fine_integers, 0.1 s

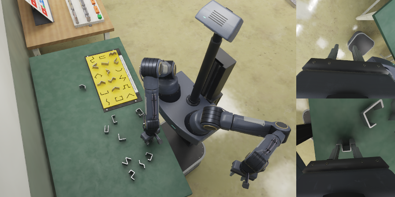R 341 35 25, 0 0 -100, 100 4 0, 39. L 152 501 197, 0 0 -100, 48 -88 0, 45. Base. Camera 789 483 1457, -36 -41 -84, -80 60 6
34072,3498,2518,21694,22654,-9,3917,15190,50057,19722,30398,7778,-49,4549,0,0,0

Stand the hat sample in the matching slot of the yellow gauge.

34072,3495,2522,21684,22662,15,17,15191,50078,19714,30392,7778,-50,4549,0,21,0
